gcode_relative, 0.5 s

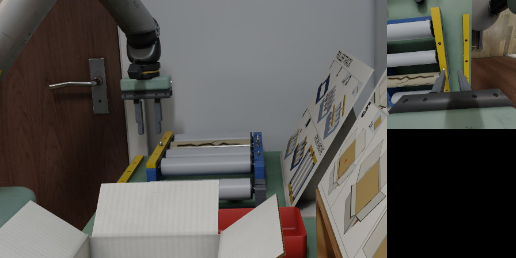R 356 358 113, 0 0 -100, -100 2 0, 29. Camera 575 -984 400, -9 97 -21, 100 7 -6

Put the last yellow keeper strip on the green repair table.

G91 G1 X19.8 Y-0.4 Z-1.1
